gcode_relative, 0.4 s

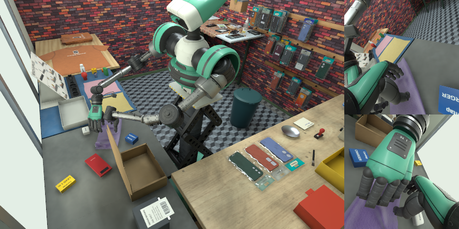R 502 -194 49, 0 4 -100, 53 84 3, 50, tips 15 14 125, 21 79 125, 4 79 125, -12 79 121, -28 81 110. L 427 -153 49, 7 -7 -100, 37 93 -4, 50, tips 15 -15 124, 21 -79 125, 4 -79 125, -13 -80 122, -28 -82 110. Base. Camera 625 765 869, -42 -65 -63, -84 53 2

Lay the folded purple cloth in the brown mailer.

T1 G91 G1 X-1.6 Y0.8 Z-34.8 A-1.4 B-0.1 C4.7 S49.5
T2 G91 G1 X-0.4 Y-3.0 Z-35.0 A0.2 B-0.1 C-3.5 S49.3
